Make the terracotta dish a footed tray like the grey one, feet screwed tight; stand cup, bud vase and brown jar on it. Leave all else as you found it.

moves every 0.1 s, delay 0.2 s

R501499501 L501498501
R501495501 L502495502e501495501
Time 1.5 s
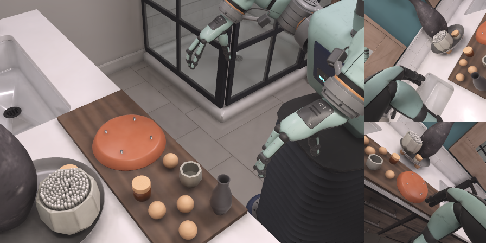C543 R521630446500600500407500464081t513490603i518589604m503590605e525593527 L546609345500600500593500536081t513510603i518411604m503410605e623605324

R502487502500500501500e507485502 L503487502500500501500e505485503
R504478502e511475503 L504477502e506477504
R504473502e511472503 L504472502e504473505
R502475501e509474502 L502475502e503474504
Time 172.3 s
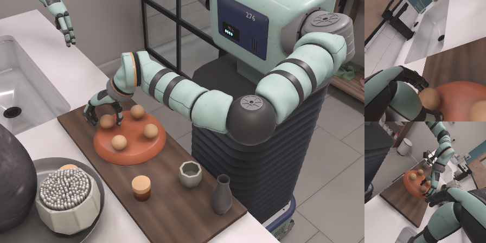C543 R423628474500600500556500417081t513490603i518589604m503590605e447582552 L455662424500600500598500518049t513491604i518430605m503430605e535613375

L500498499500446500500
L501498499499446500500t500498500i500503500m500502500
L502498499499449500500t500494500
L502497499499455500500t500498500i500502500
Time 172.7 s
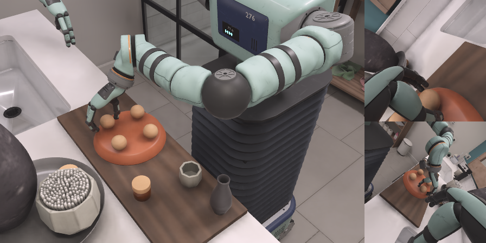C543 R423628474500600500556500417081t513490603i518589604m503590605e447582552 L455662423500600501563500578048t513491604i518430605m503431605e523606389

L502497500500472500500t500494500i500504500m500502500
Lt500501500i501500500m500501500
Li500499500
hold
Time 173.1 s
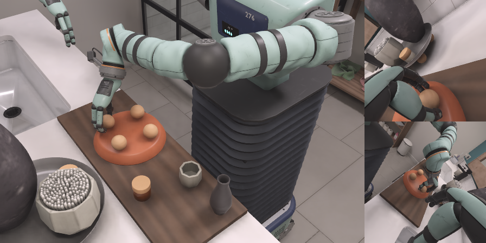C543 R423628474500600500556500417081t513490603i518589604m503590605e447582552 L455662423499600500524500597041t513487604i518433605m503433605e517601399

hold
hold
L502499501t500495500i500505500m500504500
L503499501
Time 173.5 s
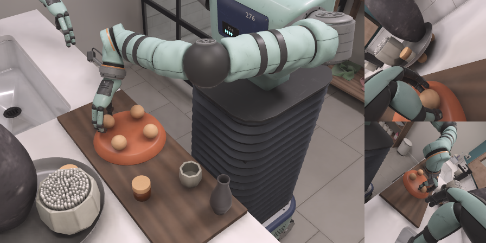C543 R423628474500600500556500417081t513490603i518589604m503590605e447582552 L455662423500600500524500597044t513489604i518432605m503433605e517601399

Lt500495500i500505500m500504500
Lt500496500i500505500m500504500
Lt500501500i500505500m500504500
L502499499500502500500t499500500i500501500m500502500
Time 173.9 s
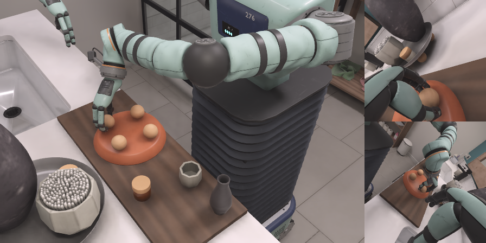C543 R423628474500600500556500417081t513490603i518589604m503590605e447582552 L455662423500600500524500597034t513485605i518438605m503438605e517601399

L502499500500512500500t501487497i500508498m500503499
L502498501500524500500t502473492i500515495m500506498
L502498501500537500500t503465487i499522493m501510497
L502498500500546500500t503467488i499521493
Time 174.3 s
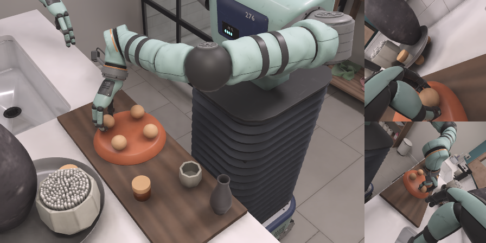C543 R423628474500600500556500417081t513490603i518589604m503590605e447582552 L455662424500600500542500591031t513483604i518440605m503439605e519603394

L502498500500550500500t503467487i499522492m501512496
L503498500500551500500t502468488i499522493
L503498500500552500500t502471490i499520494m501510497
L502498500501552500500t501474492i499518495
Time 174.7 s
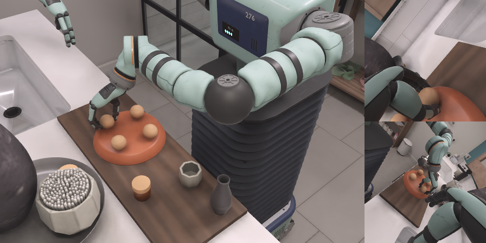C543 R423628473500600500556500417081t513490603i518589604m503590605e447582552 L456662424501600500592500539029t514481604i518440605m503439605e530612380

L502499500501551500500t501477493i499516496m501508498
L502499500501551501500t500481495i499513497m500506499
L502498499501551500500t500484496i499511497
L502498499501551500500t500485497m500505499
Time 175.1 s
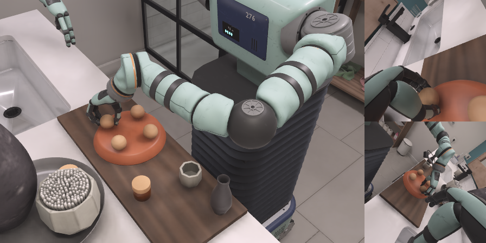C543 R423628474500600500556500417081t513490603i518589604m503590605e448582552 L456662424500600499593499462030t513482604i518440605m503439605e538617373

L501499500501552500500m501506498
L502499500500552500500t500482495i499512497
L502498499500551500500t501479494i499513497m501506498
L502498499500550500500t500483496i499511498m500505499
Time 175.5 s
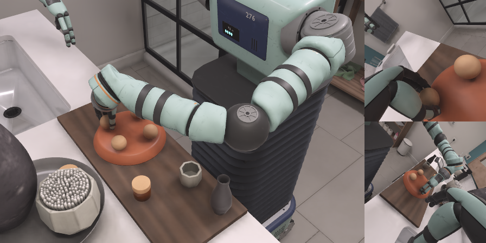C543 R423628474500600500556500417081t513490603i518589604m503590605e448582552 L457662423500600499530499405030t513482604i518440605m503439605e533622379

L502498500500542500500t500495499i500504499m500502499
L502498500500531499500t500501500i500500499m500500499
L501497501499517499500t500502500i500499500m500499500
L501495501499503500500t500502500i500498500m500498500
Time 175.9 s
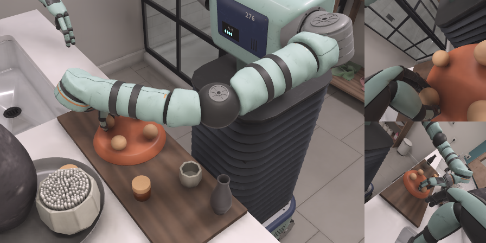C543 R423628474500600500556500417081t513490603i518589604m503590605e448582552 L456662423500600501477501403032t514483604i518439605m503439605e521619394

L502495500500482500500t499502500i500498500m500497500
L502497500500464500500t499505500i500495500m500494500
L502499500500453500500t499507500i500493500m500493500
L501499500500447500500t500505500i499494500e531502462
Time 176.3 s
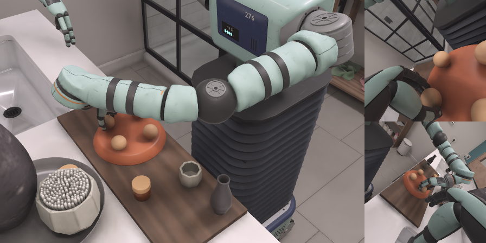C543 R423628474500600500556500417081t513490603i518589604m503590605e447582552 L456661424500600500500500400039t513487605i519436605m503435605e525620388

L501498501500445501500t500502500
L501497501501445501500
L501497501501446501500
L501498501501446501500e502482496
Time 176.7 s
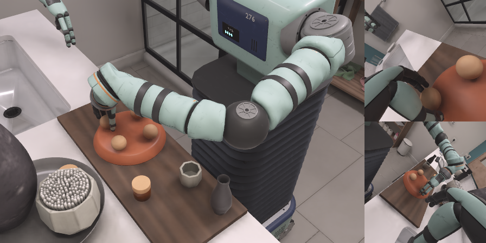C543 R423628474500600500556500417081t513490603i518589604m503590605e448583552 L456661423500600499573499432049t513492605i518430605m503430605e537617374

L501498501501446501500
L500498500501445501500
L500498499500445500500
L500497499500446500500t500497500i500502500m501502500
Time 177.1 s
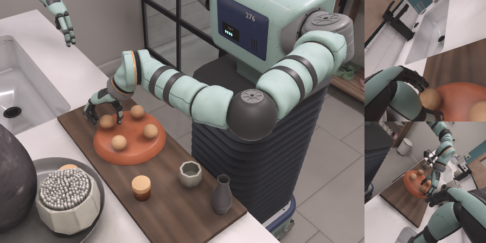C543 R423628474500600500556500417081t513490603i518589604m503590605e447583552 L456661424500600500600500508049t513492605i518430605m503430605e534609375

L500497499499450501500t500494500i500504500m501501500
L501497499499457500500t500498500i500502500m500502500
L502497499499474500500t500493499i500504500m500502500
L502498500499491500500t500501500i500499500m500501500
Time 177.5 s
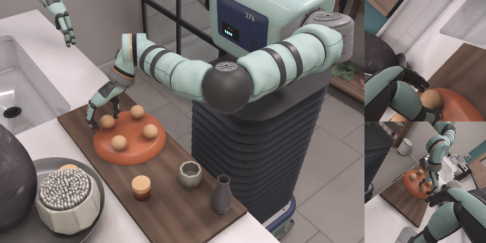C543 R423628474500600500556500417081t513490603i518589604m503590605e447583552 L455661423499600501568500573043t513488605i517433605m504431605e524602387

Li500499500
hold
Lt499500500i500501500m500502500
L503498499t500495500i500503500m500501500
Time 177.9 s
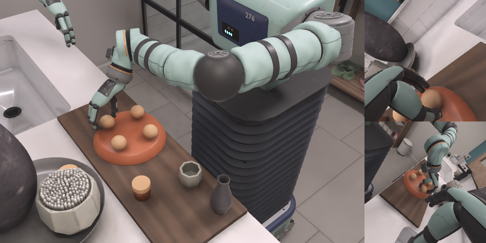C543 R423628473500600500556500417081t513490603i518589604m503590605e447583552 L455660423499600500562501578043t513488605i518433605m504433605e522601389

L505498498t500498500i500502500m500502500
Lt500495500i500507500m500506500
Lt500496500i500505500m500510500
L502499499t500496500i500505500m500504500
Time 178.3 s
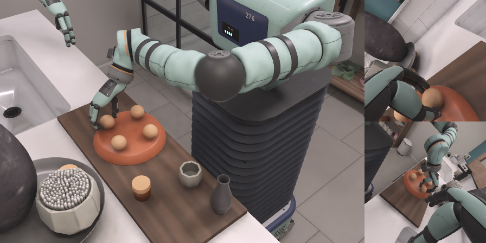C543 R423628474500600500556500417081t513490603i518589604m503590605e447583552 L456660423499600500562501578035t513484605i517438605m504437605e523601389

Lt500501500i501500500m500504500
Lt500492498i500505499m500501499
Lt501478494i499513497m500506498
Lt503467488i499521493m500509496
Lt503467488i499522493m500510497
L501503499t504467487i499523492m500510497
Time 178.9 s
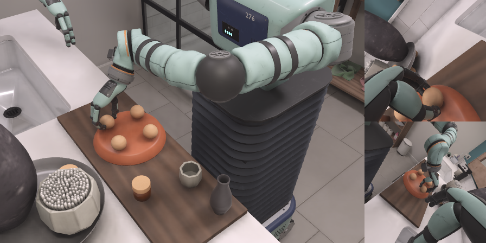C543 R423628474500600500556500417081t513490603i518589604m503590605e447583552 L456660423500600500562501578027t513481604i518440605m503442604e523601389

L501507499
L501507499
L501507499t504468488i501521493
Lt503470489i501520494m501509497
Lt503472490i500519494m501508497
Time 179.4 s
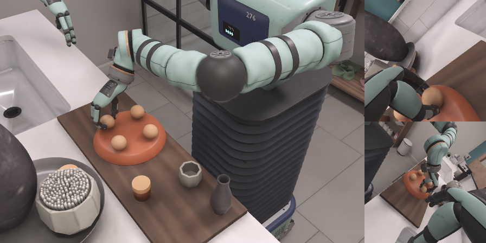C543 R424628474500600500556500417081t513490603i518589604m503590605e447583552 L456661423499600499562501578027t512481604i516440605m503443604e523601389

L501507499500501499500t503475492i499516495m501507498
L501507499500508499500t503476493i499515496m501506499
L501507499500515500500
L501507499500518500500m500506498
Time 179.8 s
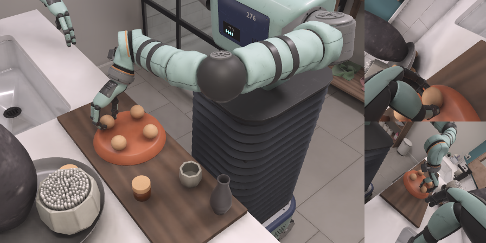C543 R424628474500600500556500417081t513490603i518589604m503590605e447583552 L456661423500600499566501575028t512482604i518441605m503443604e524602388

L501507499500519499500t503475492i499516496m500507498
L501507500501519499500t502472491i499518495
L501507500501519500500t502470489i499520494m500508497
L500507500500519500500t502468488i500521493m501509497
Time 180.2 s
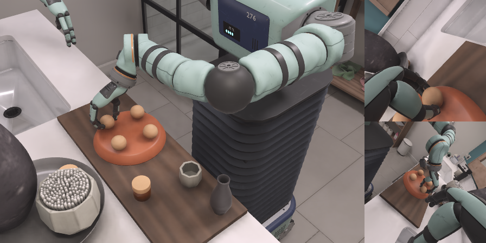C543 R424628474500600500556500417081t513490603i518589604m503590605e447583552 L456661423500600500584500554027t514482604i517440605m503443604e528605382

L500507500500519500500
L500507500500520500500
L500507501500520499500
L500507501500520499500
